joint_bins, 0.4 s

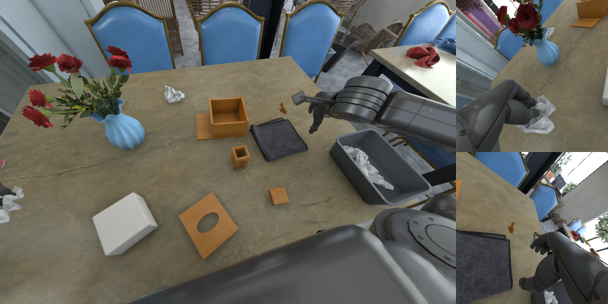R joints 68 89 -57 139 47 -91 78, 392 -403 132, 4 -17 -98, 85 -50 13, 68, tips 15 5 124, 21 89 125, 4 88 125, -12 89 121, -27 89 109. L joints 141 112 -113 130 86 -75 5, 347 413 149, 1 1 -100, -96 26 -1, 0, tips 16 -40 125, 22 -53 126, 3 -47 126, -13 -47 122, -28 -49 109. Torso joints 192. Base. Camera 136 -21 499, 48 -18 -86, -27 -96 4

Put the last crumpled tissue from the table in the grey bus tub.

148 62 109 114 98 109 98 182 128 128 128 128 128 128 128 128 128 128 128 128 128 128 128 128 128 128 128 128 128 128 0 128 128 128 128 128 128 128 128 128 128 128 128 128 128 128 128 128 128 128
